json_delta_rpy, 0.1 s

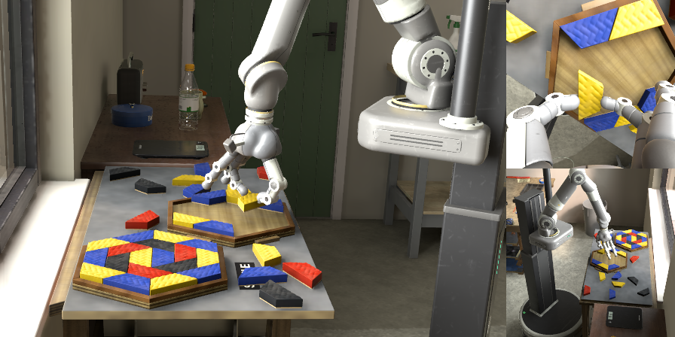R 356 271 917, 5 -2 -100, 94 -34 5, 33, tips 0 -30 158, 30 114 166, 0 26 160, -30 114 166. Base. Camera -270 1809 1465, 36 -89 -28, -92 -39 5

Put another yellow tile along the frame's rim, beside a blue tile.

{"arm": {"position": {"x": -5.3, "y": 17.7, "z": -2.3}, "rotation": {"roll": 0.1, "pitch": 0.2, "yaw": -3.1}, "grip": 0.12}}
